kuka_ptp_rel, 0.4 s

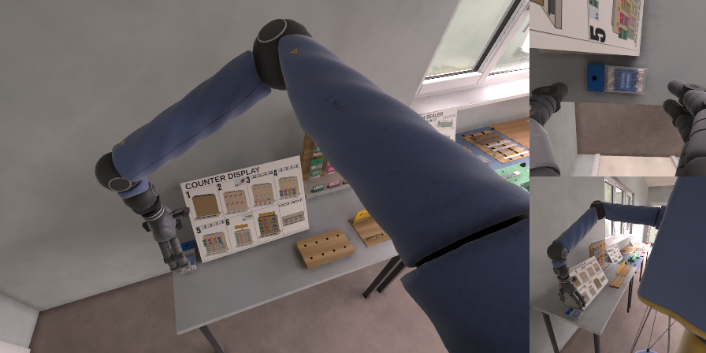R joints 98 -12 -118 97 -67 5 5, 563 244 876, 2 -12 -99, -97 -23 1, 131, tips 0 -77 176, 15 76 178, -15 76 178. Torso joints 777. Base. Camera 139 -6 1596, 71 -6 -71, -8 -100 0

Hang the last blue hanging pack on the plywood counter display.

PTP_REL {A1 -0.67, A2 -0.07, A3 -0.55, A4 -0.38, A5 0.32, A6 -0.54, A7 -0.24}
GRIP(131.5)
